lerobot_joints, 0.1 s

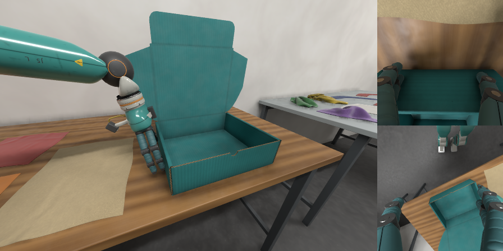R joints 102 61 -50 113 117 -110 -7, 344 -141 1176, 0 0 -100, 0 100 0, 126, tips 0 -75 146, 12 74 147, -12 74 147. L joints 73 51 -72 90 -95 65 73, 508 136 839, 8 -25 -97, 94 35 -1, 126, tips 0 75 145, 12 -74 147, -12 -74 147. Torso joints 483. Base. Head 5 25. Camera 200 8 1072, 90 8 -42, 9 -100 0
{"right_j1.pos": 102.4, "right_j2.pos": 60.6, "right_j3.pos": -50.0, "right_j4.pos": 113.1, "right_j5.pos": 116.8, "right_j6.pos": -110.3, "right_j7.pos": -7.1, "right_grip.pos": 100, "right_thumb_x.pos": 0.0, "right_thumb_y.pos": -74.9, "right_thumb_z.pos": 145.6, "right_index_x.pos": 11.5, "right_index_y.pos": 73.6, "right_index_z.pos": 146.7, "right_middle_x.pos": -11.5, "right_middle_y.pos": 73.6, "right_middle_z.pos": 146.7, "left_j1.pos": 72.8, "left_j2.pos": 51.4, "left_j3.pos": -72.1, "left_j4.pos": 90.0, "left_j5.pos": -95.4, "left_j6.pos": 64.8, "left_j7.pos": 72.9, "left_grip.pos": 100, "left_thumb_x.pos": 0.0, "left_thumb_y.pos": 75.2, "left_thumb_z.pos": 145.4, "left_index_x.pos": 11.5, "left_index_y.pos": -74.0, "left_index_z.pos": 146.6, "left_middle_x.pos": -11.5, "left_middle_y.pos": -74.1, "left_middle_z.pos": 146.5, "t1.pos": 482.9, "forward.pos": 0.0, "left.pos": 0.0, "turn_left.pos": 0.0, "pan.pos": 5.0, "tilt.pos": 24.9}

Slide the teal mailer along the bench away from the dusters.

{"right_j1.pos": 102.4, "right_j2.pos": 60.6, "right_j3.pos": -50.0, "right_j4.pos": 113.1, "right_j5.pos": 116.8, "right_j6.pos": -110.2, "right_j7.pos": -7.2, "right_grip.pos": 100, "right_thumb_x.pos": 0.0, "right_thumb_y.pos": -74.9, "right_thumb_z.pos": 145.6, "right_index_x.pos": 11.5, "right_index_y.pos": 73.6, "right_index_z.pos": 146.8, "right_middle_x.pos": -11.5, "right_middle_y.pos": 73.6, "right_middle_z.pos": 146.8, "left_j1.pos": 73.7, "left_j2.pos": 48.9, "left_j3.pos": -72.3, "left_j4.pos": 87.8, "left_j5.pos": -95.7, "left_j6.pos": 65.2, "left_j7.pos": 73.3, "left_grip.pos": 100, "left_thumb_x.pos": 0.0, "left_thumb_y.pos": 75.1, "left_thumb_z.pos": 145.4, "left_index_x.pos": 11.5, "left_index_y.pos": -74.0, "left_index_z.pos": 146.6, "left_middle_x.pos": -11.5, "left_middle_y.pos": -74.0, "left_middle_z.pos": 146.6, "t1.pos": 482.9, "forward.pos": 0.0, "left.pos": 0.0, "turn_left.pos": 0.0, "pan.pos": 5.0, "tilt.pos": 24.9}
